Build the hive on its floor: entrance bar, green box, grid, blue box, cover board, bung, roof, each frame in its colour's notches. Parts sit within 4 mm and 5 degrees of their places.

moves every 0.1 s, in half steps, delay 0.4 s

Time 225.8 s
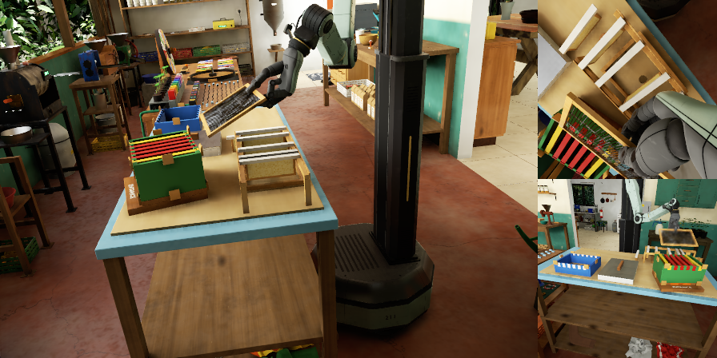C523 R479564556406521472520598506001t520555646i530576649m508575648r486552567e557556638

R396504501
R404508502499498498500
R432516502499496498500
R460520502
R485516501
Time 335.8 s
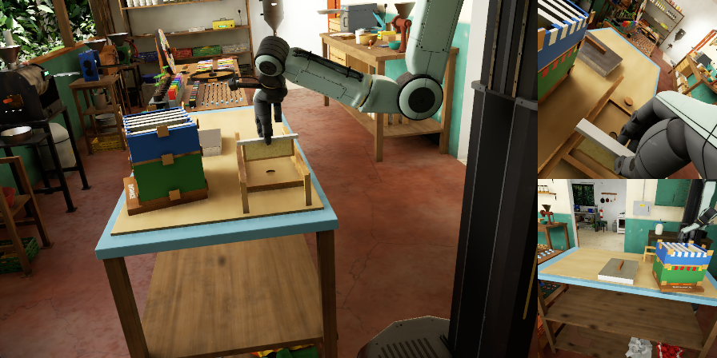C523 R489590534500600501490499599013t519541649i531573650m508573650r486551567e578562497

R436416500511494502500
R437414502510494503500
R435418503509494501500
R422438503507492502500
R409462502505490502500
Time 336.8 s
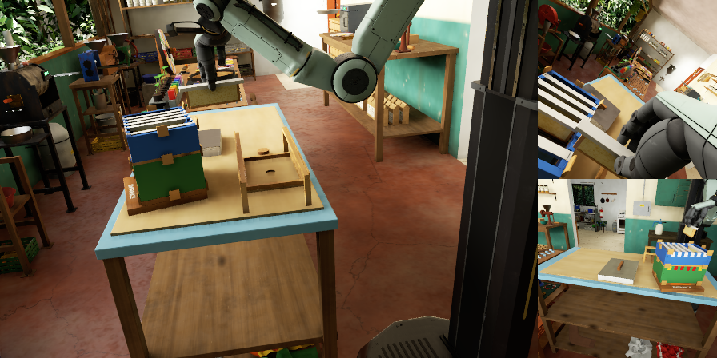C523 R454551535496598520479480596013t519541649i531573650m508573650r486551567e541549496

R413534502480492497500
R433530504480494499500
R454522502485494499500
R477512500
R494504500496500501500
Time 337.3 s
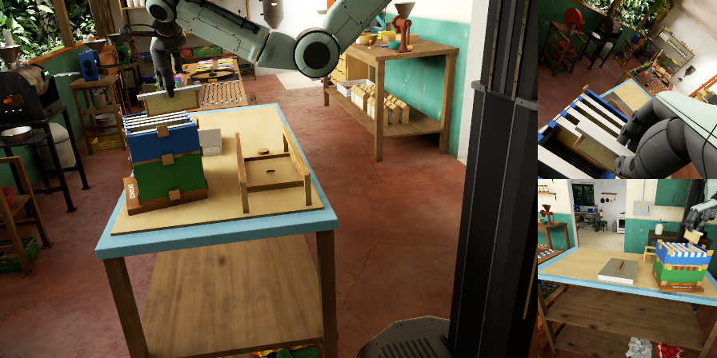C523 R428554536499599511470489595013t519541649i531573650m508573650r486551567e522534498

hold
hold
hold
hold
hold
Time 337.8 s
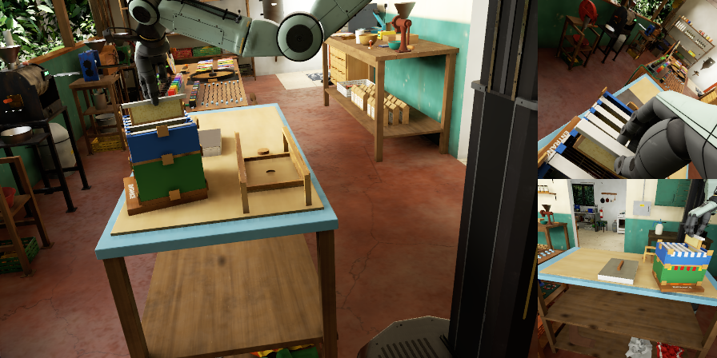C523 R417559536501600500467500594013t519541649i531573650m508573650r486551567e514525502

R501502502
hold
R500500500
Rt502516495i498492497m499492496
hold
R500506500
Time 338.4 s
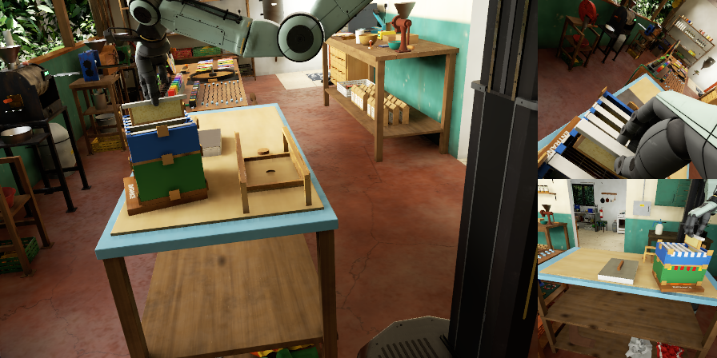C523 R417559536500600500467500594013t519541649i531573650m508573650r486551567e514525502

R499520498501500504500
R499534498501502504500
R499548498498502501500
R500550500495500498500
R501540502493500498500
R501524502
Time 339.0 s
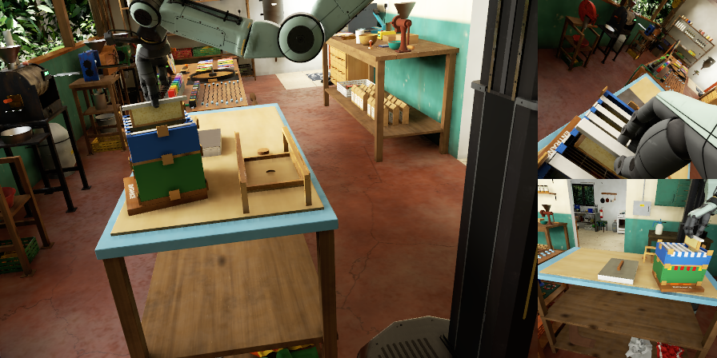C523 R417561536499600500467500594013t519541649i530573650m508572649r486551567e515526502

R501510502497500499500
hold
hold
R501500497
hold
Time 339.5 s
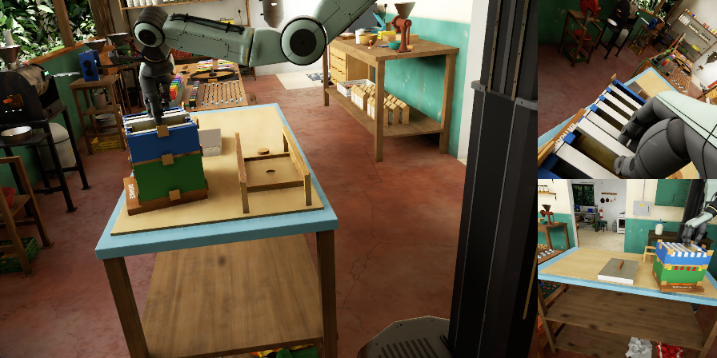C523 R417572536500600497468503595013t519541649i530573650m508572649r486551567e516527503

R500502500500498500500
R500504500498496501500
R500504500498494501500
R500506500
R500510500
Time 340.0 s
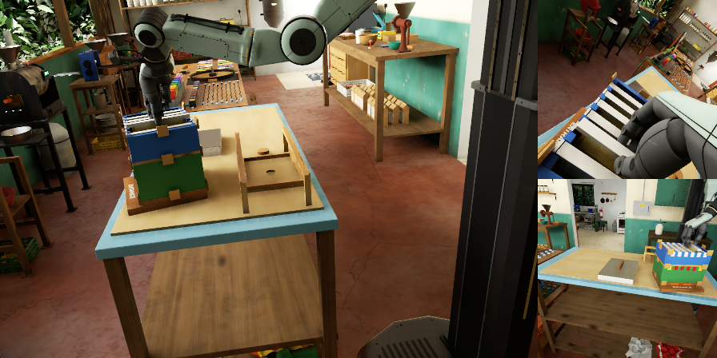C523 R417572536500600496468504595013t519541649i530573650m508572649r486551567e516527503

R500510500t501509498i500495499m500496499
Rt500501500i500499500m500499500
Rt500499500i500501500m500501500
hold
R500502500t500500499i500501500m500501500
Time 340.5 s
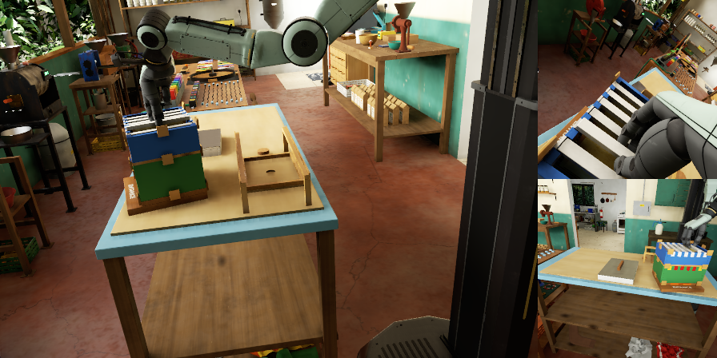C523 R417574536500600495464505593013t519541649i530573650m508572649r486551567e517528503

Rt500499500i500501500m500502500
Rt500497500i500503500m500504500
Rt500497500
Rm500504501
Rt500496500m500504501
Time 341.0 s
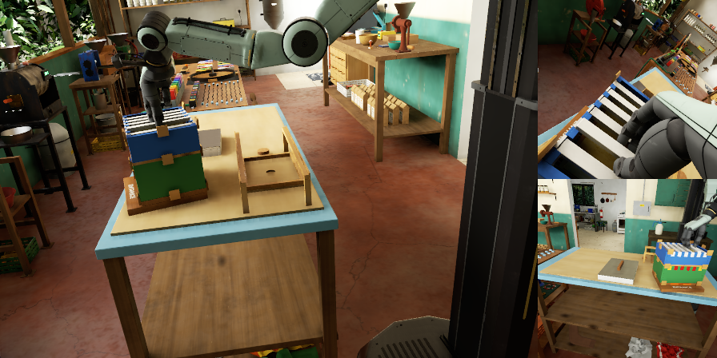C523 R417575536500600495465505593016t519538649i530574650m508573649r486551567e517528503

Ri500502500m500504501
hold
Rt500496501m500504501
Ri500502500
Rt500495501
R500490500m500504502
R500468500
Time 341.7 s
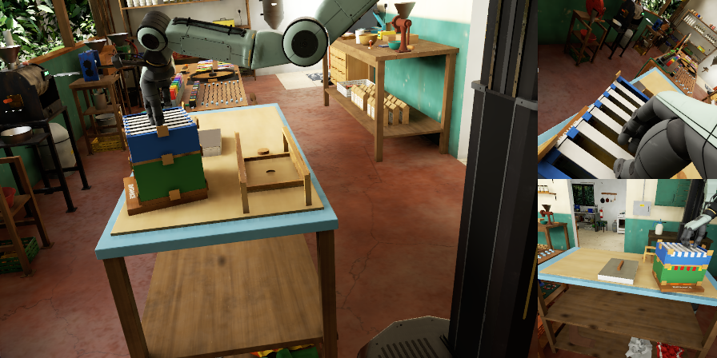C523 R417575536500600495465504593019t520538648i530576650m507576648r486551567e517528503

R500450500t500496501i500499500m500501501
R500448500t500501500m500497499r500498505
R500462500t500502500r500499506
R500482500m501498500r500500508
Rr500499507
Rt500501500
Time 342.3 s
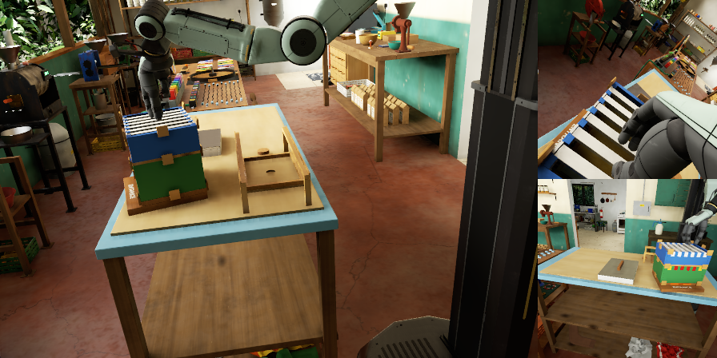C523 R417567536500600495465504593026t519533649i530577649m508579650r486551567e516527503

Rr500498503
Rt503502500i501504501
Rt530515497i503523502m500514504r500499506
Rt554536484i504557493m500547505r499507535
Rt556556465i503581472m499582490r494552563
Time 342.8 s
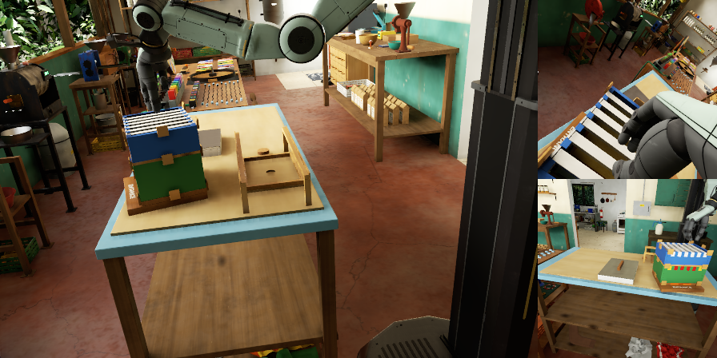C523 R417564536500600495465505593022t520535649i530577649m508577650r487549578e515526503

Rt529565450i501564470m497586470r488612539
Rt495557453i500534477r491610506
Rt487533472i500513488r499573475
Ri500507493m499508491r502525481
Rt494504498r502510490
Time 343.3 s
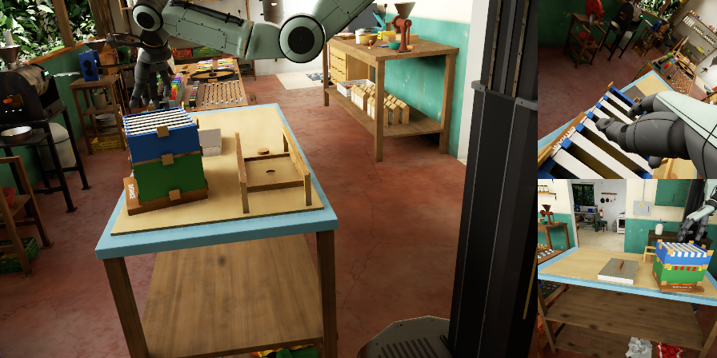C523 R417564536500600495465505593047t581579626i534648636m508643651r480573634e515526503

R510502505500496500500t496502501m500503497r501504496
R532506516500490500500
R556510530498484501500t499500500
R577514542497480499500
R590516545499476498500
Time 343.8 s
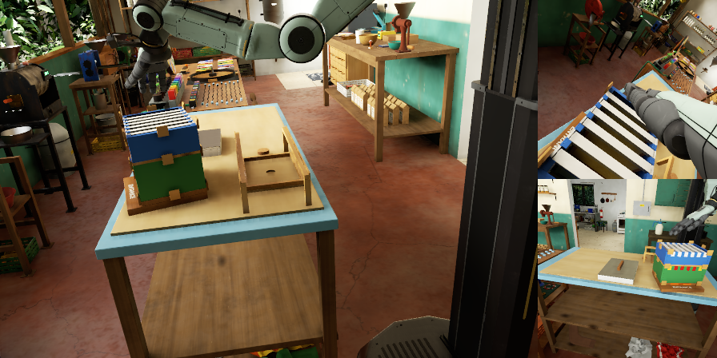C523 R417564536500600495464505593034t570624589i534671616m505683622r477673617e515526503

R593518544499474498500t499501500
R593522542497474499500t498501500
R594526540497474499500
R596530539499474496500t500500499
R595532537499476496500t499500500
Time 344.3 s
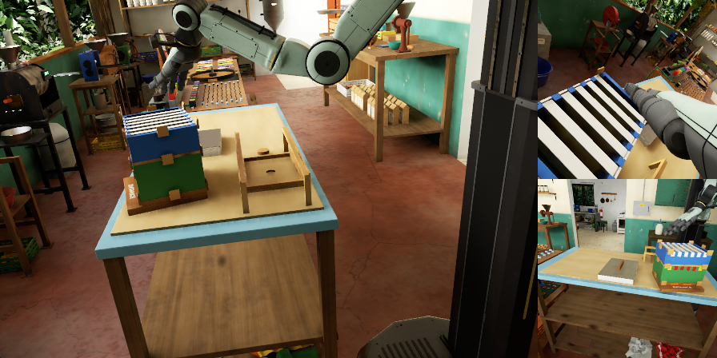C523 R433567544501600495450505586035t571623589i534672616m506684622r477674617e530540508

R596532534499476496500t500501500
R595532533499474498500
R597532530499474498500
R598532527499474496500
R598532527499474496500t501500500
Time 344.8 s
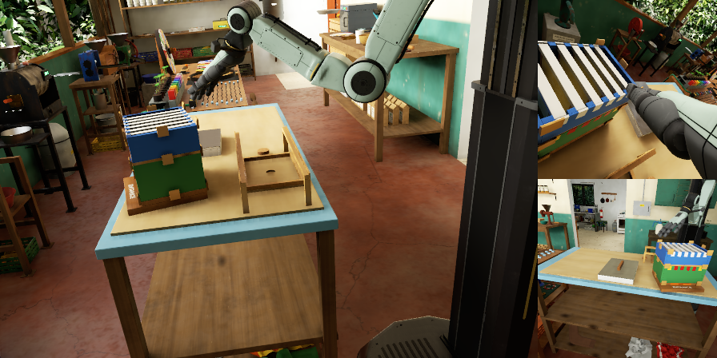C523 R462575556504600494428507569034t569624589i534672616m506684622r477674617e553554512

R597532526499474498500
R598532523499474498500t501499500
R599532520499474496500t499500500
R599532519500472496500
R598532517500472496500t496502501
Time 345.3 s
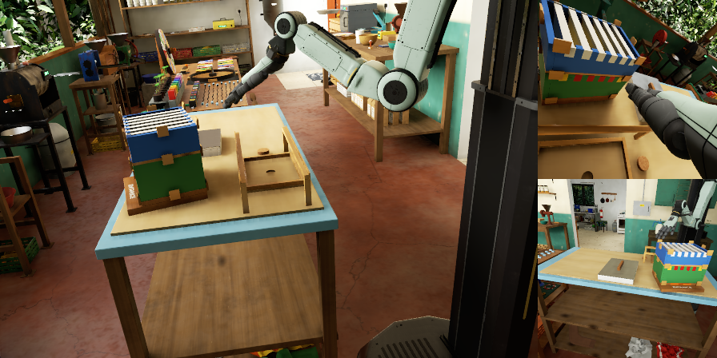C523 R489583564506600495413508549035t570624589i534672616m506684622r477674617e574560510

R600532516500472496500t498501500
R601532513499472496500
R602534511499472496500
R600534510500472496500
R595538507500472496500
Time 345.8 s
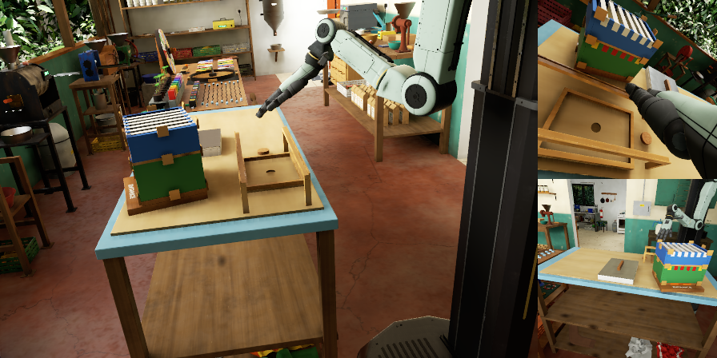C523 R517592569509600497403509524034t569624589i534672616m506684622r477674617e588563503

R583544505500476494500
R561550503500480494500t499500500
R522550500500488496500
R489546498
R471540496499498498500
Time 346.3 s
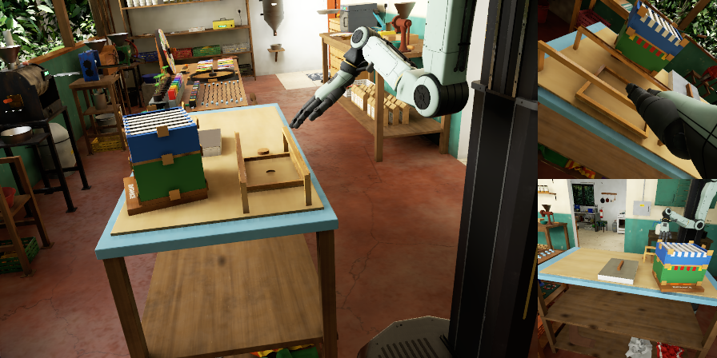C523 R544601572510600500401510498034t569624589i534672616m506684622r477674617e593563499

R464538496
R465538498
R467536497
R469532497
R476524498
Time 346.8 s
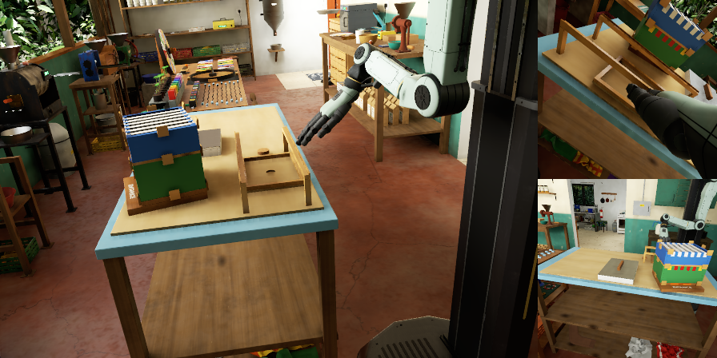C523 R545614572512599501401512490034t568624589i534672616m506684622r477674617e593563498

R489512498
hold
hold
R487510500502500499500m500502498
R477522500
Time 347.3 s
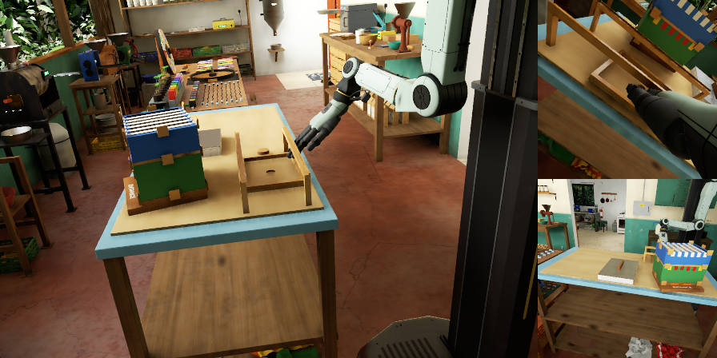C523 R537623571512599500401512490034t568624589i534672616m506683623r477674617e592563499

R481522501
R494516500501500502500m500502497
R511508500m500501499
R526502501m500499500
R531500503m500498502
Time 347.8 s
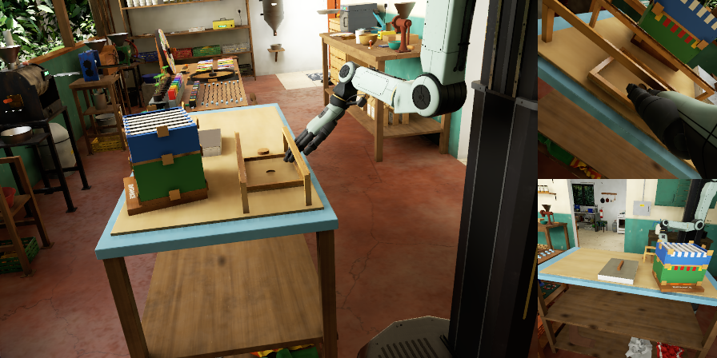C523 R535626571513599501401513490034t568624589i534672616m506684622r477674617e592563500

R531500503
R531500503
R531500503
R531500503
R530500501
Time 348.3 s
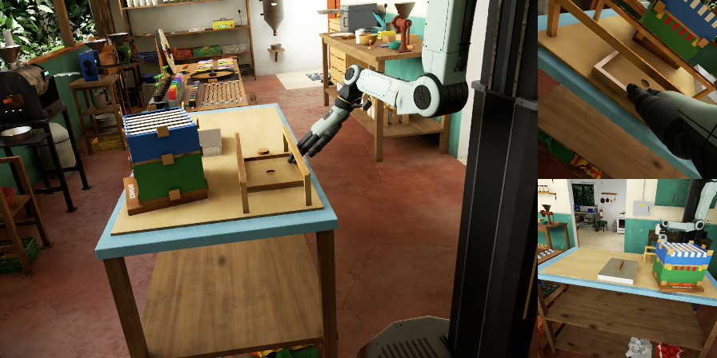C523 R539627572512599501401512490034t568624589i534672616m506684621r477674617e592563499

R533500503
R531500503m500499502
R529500502
R524498502m500498502
R507488502m501500500
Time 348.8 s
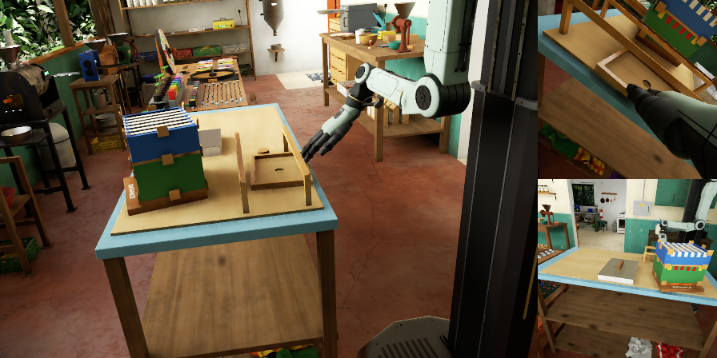C523 R548627572512599501401512490035t568624589i534672616m506684621r477674617e593563497

R489476500m500500499
R489468498m500499500
R496466500m500499501
R500480500
R500492500
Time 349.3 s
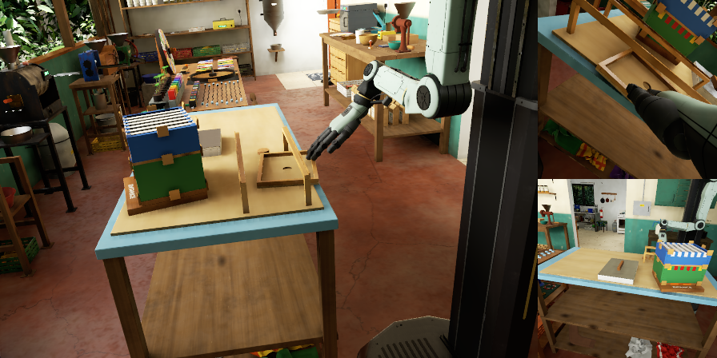C523 R553625573512599501401512490034t568624589i534672616m506684622r477674617e594563496

hold
hold
R500492500
R500484500
R500486500
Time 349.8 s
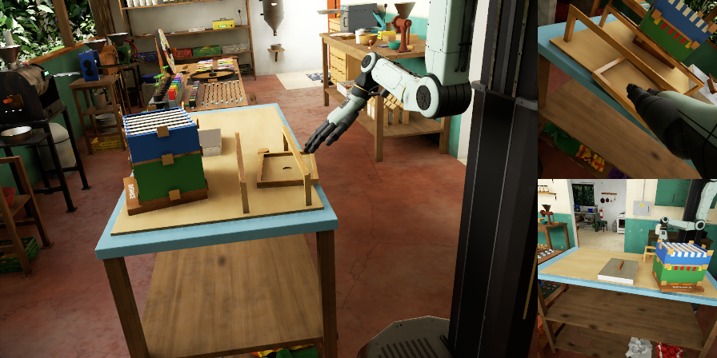C523 R552620573512599501401512490034t568624589i534672616m506684622r477674617e594563496

hold
hold
hold
Rt504498501i500498502
Rt522478514i499488512m500492507r500491509
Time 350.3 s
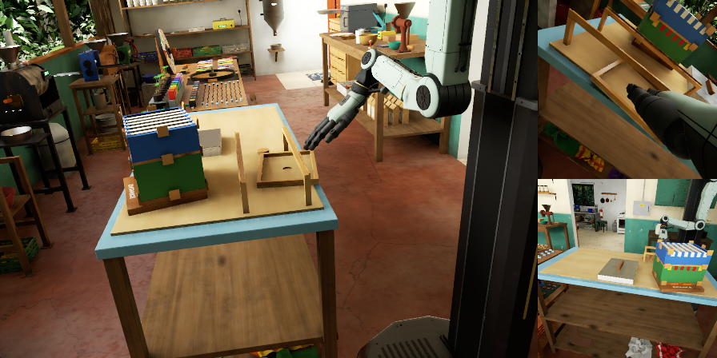C523 R552617573512599501401512490034t568624589i534672616m506683622r477674617e593563496

Rt526444536i498478521m501479518r503440528
Rt500411553i497461528m502460524r507390505
Rt448394548i498470520m502452519r508392457
Rt430415526i499477512r506437441
Rt445452505i499490504m500483502
Rt475479497
Rt491493498r500500493
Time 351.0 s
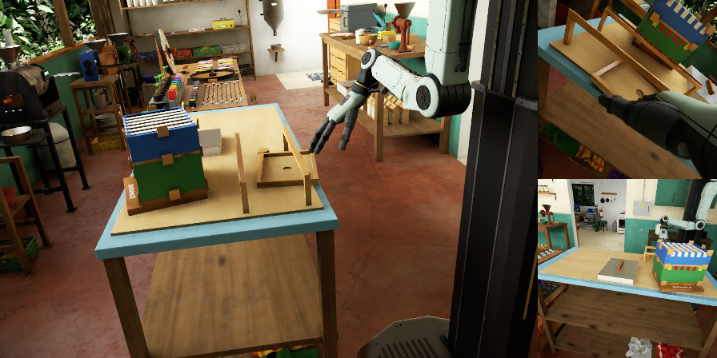C523 R552617573512599501401512490063t593573623i532649637m507661640r481610644e593563497

R493500498500502504500t496503500i500494501m500496500
R482500496500504511500t498509501i500491501m500492501r500501496
R467502491499506520500t499512501i500489501m500490501
R455504487497508527500i500490500m500489500
R449506483499508532500t500506500i500490500m500489500
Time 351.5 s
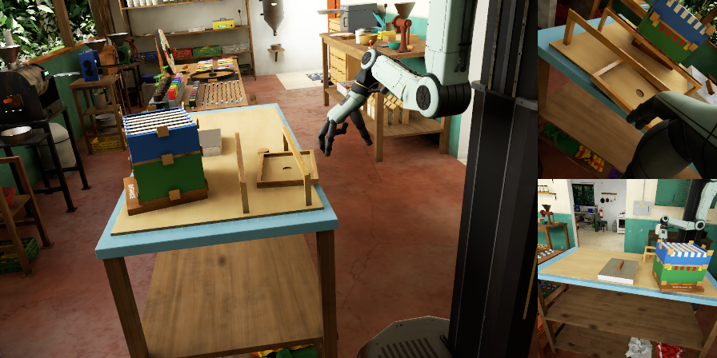C523 R552617573512599501401512490115t521488648i530625649m508626649r486547584e593563497

R447504484500508534500t500503499i500490500m500489500
R449506483499510532500t500502498i500490500m500489500
R451506482500510530500t500505499i500490500m500489500
R458506484502508527500t500508500i500490500m500489500
R470504488501506521500t500510500i500490500m500489500
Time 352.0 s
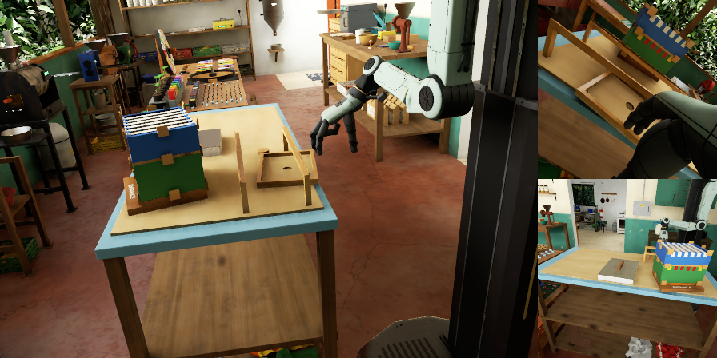C523 R541618570493600500400493496089t519502651i530609650m508612650r486548580e594563493

R483502494500504513500t500511500i500489500m500489500
R492500496t500510500i500489500m500489500
Rt500510500i500494500m501493500
Rt500510500i500494500m501495500
Rt500511500m500496500
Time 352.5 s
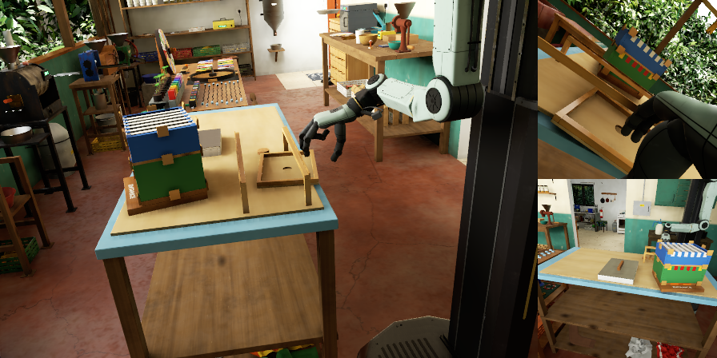C523 R528619566468595501405468503064t519510649i530593650m508594650r486548580e596563487

Rt500501499i500497499
Rt500506499i500496499m500495499r500500498
Rt500502500i501500500m500499500r500500499
R500498500t500502500i500499500m500499500
Rt501507499i500497499m500497499r500500499
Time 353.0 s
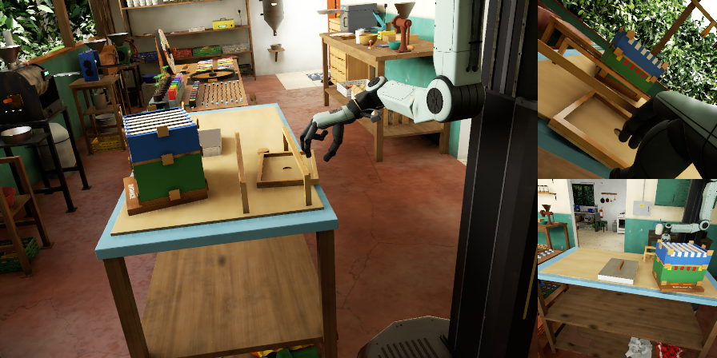C523 R527619566466594502406466504039t519524649i530582650m509583650r486548580e596563486

Rt500502500i500501500m500501500r500500501
hold
R499504498
R494516500
R489530500498498501500
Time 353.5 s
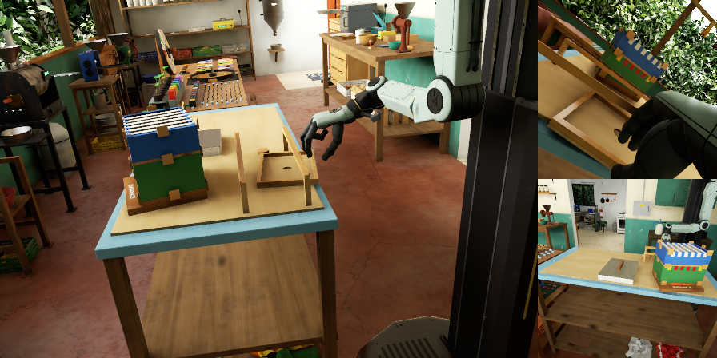C523 R527619566466594502406466504029t520531648i531578650m508579650r486548579e596563486

R490534502
R494532502t500501500i500499500m500499500
R500520500501500497500t500503500m500498500
R504510499500500496500t500501500m500499500
R506502498500500494500t500504499i500498499m500498499
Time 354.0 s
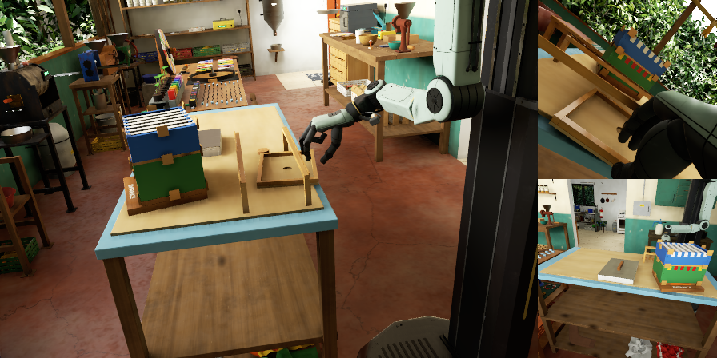C523 R526623565466594501406466504029t520532649i531580650m508580650r486548580e596563487

R506498500502500493500t500499500i500499500m500501500
R506498500499500492500i500500501
R506498500499500492500i500501501m500501501
R506498500499500492500
R506498500500500494500t500501500i500498499m500498500
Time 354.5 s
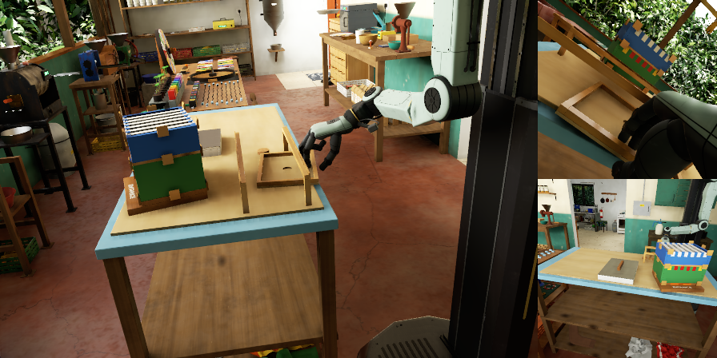C523 R526628565469595501405469503026t520534648i531579650m508579650r486548580e596563489

R506500500500500494500t500502500i500496499m500498499
R506500500500500494500t500507499i499494499m500496499r500500498
R504500500499500492500t501511497i499493498m500494498r500500496
R504500499499500492500t501511497i499493498m500494498
R504500499500500494500t499495501i500501500m500500501r500500502
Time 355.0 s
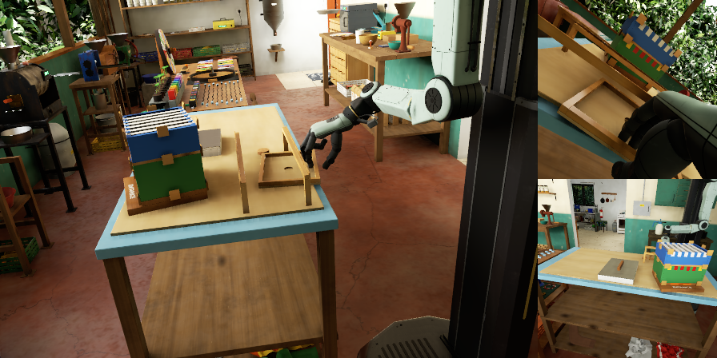C523 R528627565475597501403475503027t520533648i531580650m508580650r486548580e596563488

R504500500500500494500i500504501m500503501
R504500500500500494500m500504502
R504500500500500494500
R502500499500500494500i501501500
R502500499500500496500i501500500
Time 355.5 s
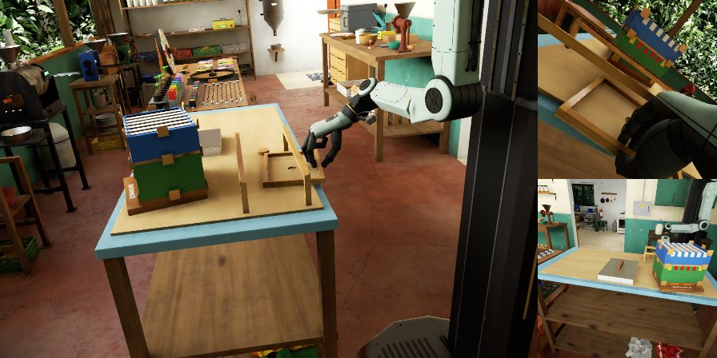C523 R529627565482598500402482504012t521543646i530574649m508575649r487548577e596563488

Ri500499500
R502502499499500498500
Rt500501500i500498500m500498500
Rt500504500i500495500m500494500
Ri500495500
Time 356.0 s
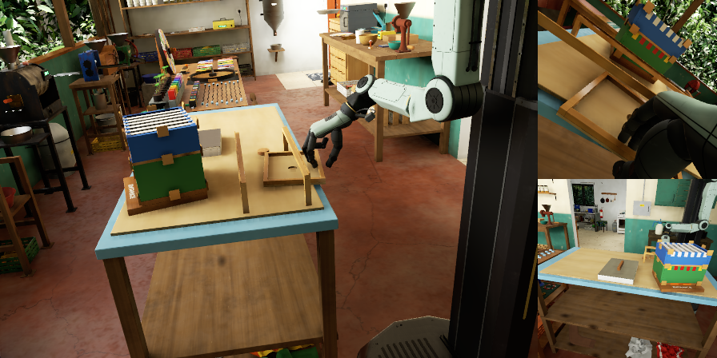C523 R530626565487599500401487504025t519535648i531579650m508579650r486549580e596563489

Rt500504500i500494500m500494499
Rt500504500i500494500m500499499
Ri500494500
Rt500504500i500494499
Rt500504500i500499499
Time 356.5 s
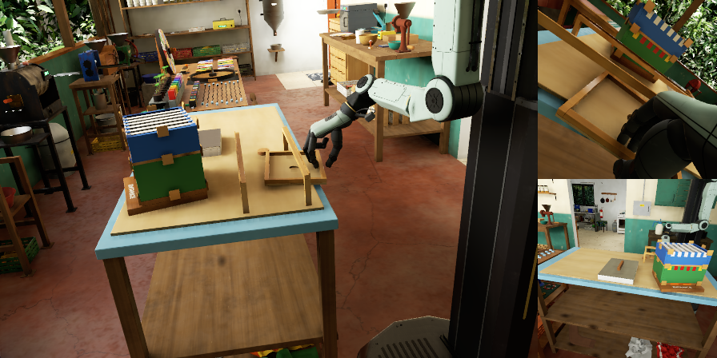C523 R530627565487599500401487504020t519537648i531575650m508576650r486549580e596563489

Rt501510497i499494498m500495498r500500499
Rt502520492i497489496m499490496r500500496
Rt504528488i496484494m499487494
Rr500500496
Ri497483494r500500497
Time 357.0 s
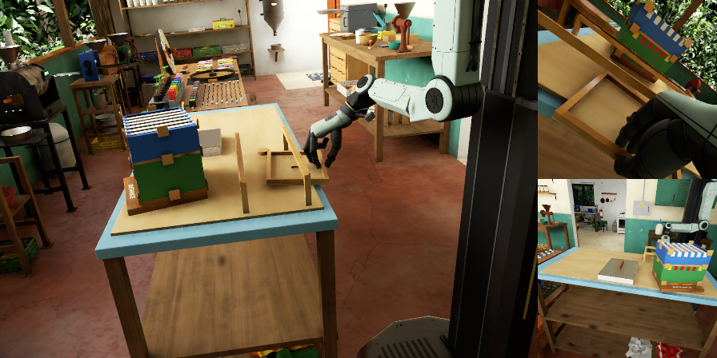C523 R531627565487599500401488504011t519541649i531569650m508574649r486549580e596563489

Rm499490496r500500497
Rr500501497
R502500499
R508484499t504527489r500501497
R519470499
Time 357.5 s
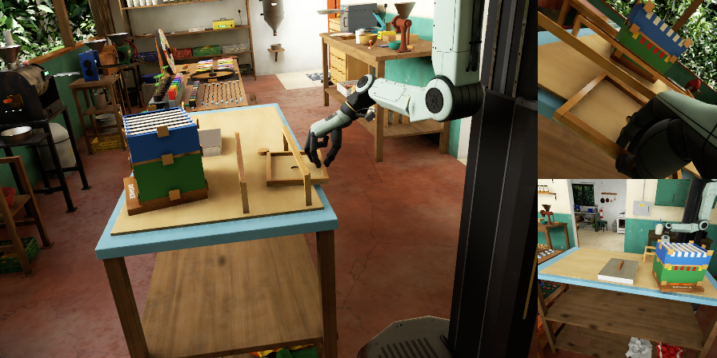C523 R530626565487599500401487504006t519544648i530568650m508570648r486549574e596563489

R532472499m500489495r500501497
R544482498
R552490497
R552494497r500501499
R551496498
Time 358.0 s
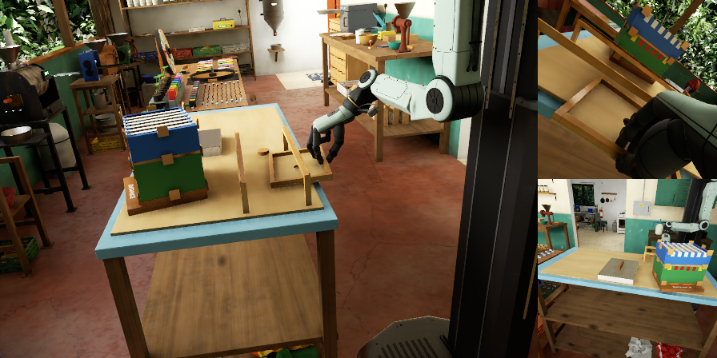C523 R533623565488599500401488504006t519544648i531568651m507570649r486550570e596563487

R553498499
R553498499
R552498497
R552498497
R552496497
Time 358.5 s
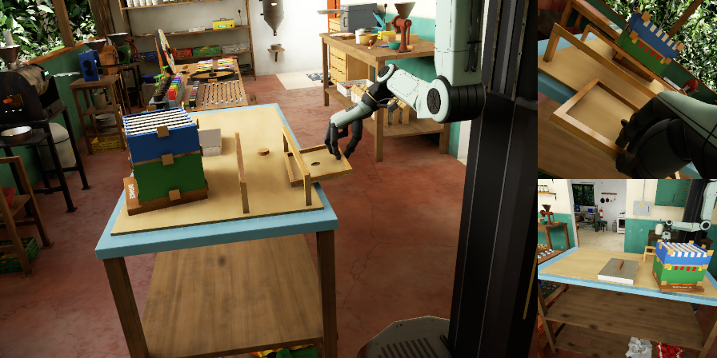C523 R547620565487599500401487504006t518544648i531568651m508571649r486551568e595563483

R552494497
R549488499
R532464501t505525490i497483493m499487493
R513436501
R503410501
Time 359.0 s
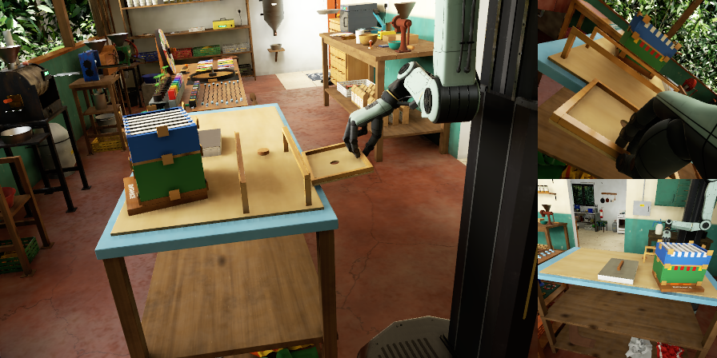C523 R561620564487599500401487504006t518544648i531568651m508571649r486551568e593562482

R494398502
R470406507501498502500t504518492i498493496m498488493
R444426510499494503500t504518492i497491496m499492497
R421440512498492501500t501490504i500504502m500505503r500497512
R407448513499492503500t501493504i501501502m501501503
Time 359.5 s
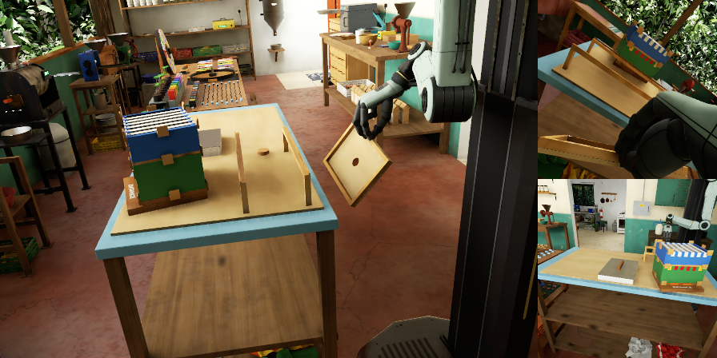C523 R568604564488599500401488504000t518554644i530560648m508565647r486551568e592563483

R401452514500492504500t502495504m501499503
R400454512501492504500t501500502m500497501
R399454510501492504500t501503500i500499500m500495500
R413458507500492504500t501511496i498494498m499495497r500500499
R450476504t503522491i497489496m499490495r500500496
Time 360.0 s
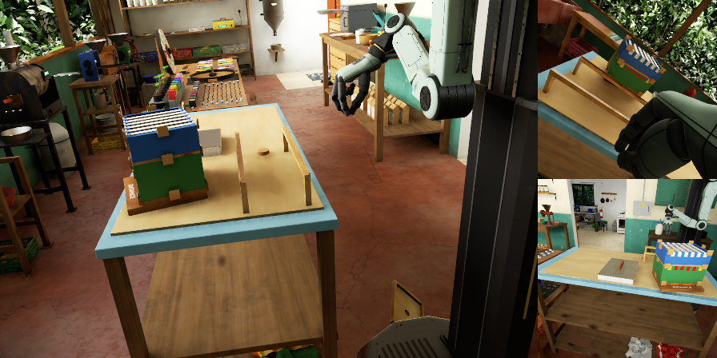C523 R549585567488599499401488498000t519548648i531563650m508567649r486548578e594563492

Rt503524490i497488495m499489494
Rt502515494i498492497m499494497r500500496
Rt501506498i499496499m499498499r500500497
R500500500500500500500t500499500i500499500m499501501r500500497
Ri500499500r500501497 B500500497
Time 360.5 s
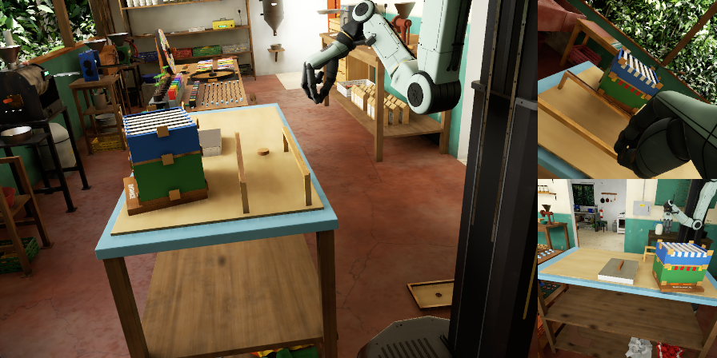C523 R529576569487599499401487492000t519552647i531561650m508562649r486549577e591563504

Rm500501500 B500500490
Rr500501499 B499500482
B499500474
Rm501500500r500500501 B499500467
Ri499499499m501499500 B498500461
